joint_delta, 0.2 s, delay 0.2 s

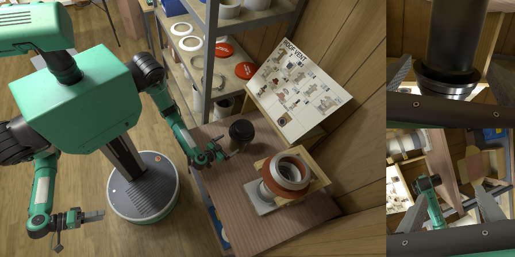R joints -35 3 26 133 80 -88 16, 286 -220 922, 38 81 -44, -22 -38 -90, 68. L joints -13 14 -9 104 -70 -97 -87, 384 476 854, 8 99 -15, -100 8 -1, 110. Torso joints 735. Base. Camera 665 -17 1813, -43 35 -83, 65 76 -1

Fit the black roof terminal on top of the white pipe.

L498538546470549548520500 B500500500
